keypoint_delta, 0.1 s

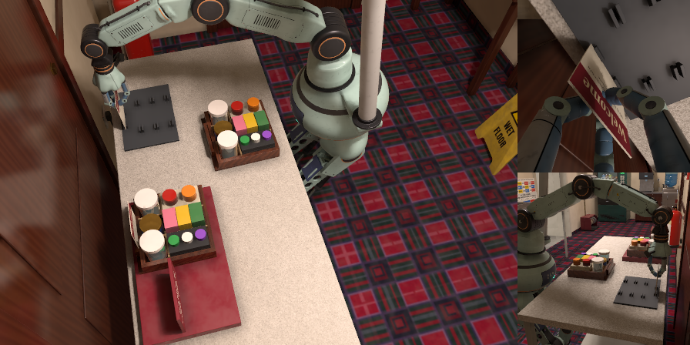R -464 1162 1046, -1 100 0, 69 0 -73, 0, tips 0 -6 146, 8 5 147, -6 3 146. Base. Camera 1260, 0 83 55, 100 0 0

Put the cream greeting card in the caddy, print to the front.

R516480496492501507507500491t500515491i479487485m519489486
